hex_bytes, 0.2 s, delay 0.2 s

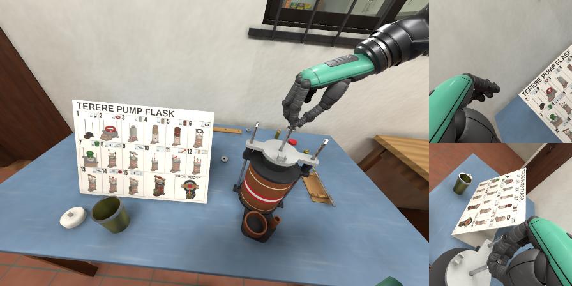R 195 151 274, -8 100 4, -98 -8 16, 0, tips 16 40 124, 24 53 125, 6 54 125, -10 42 60, -21 40 54. L -455 -2 104, 10 93 35, -28 36 -89, 96, tips 15 12 123, 21 -106 124, 4 -106 125, -13 -107 122, -28 -104 102. Base. Head -19 27. Camera 469, 5 64 77, 100 -8 0

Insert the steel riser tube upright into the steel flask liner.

8157E892B800800800FFF800800800800800800800800800800800800800800800800800800800800800000800800800800800800800800800800800800800800800800800800800800
